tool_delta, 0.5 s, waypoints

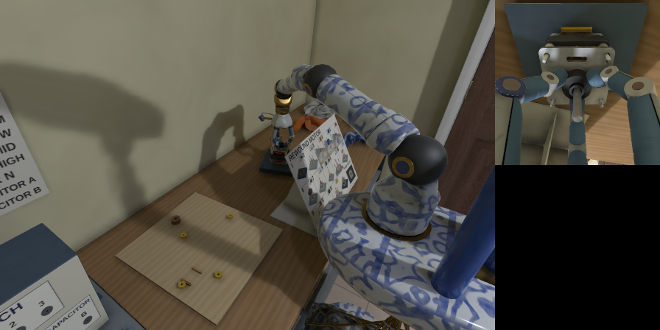R 147 572 1098, 1 100 0, 72 -1 69, 24, tips 0 -20 146, 17 9 145, -18 10 146. Base. Camera 681, 0 53 85, 100 0 0

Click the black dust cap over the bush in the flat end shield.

R500500507500500500502t500532480i463478468m539476466 B500500500
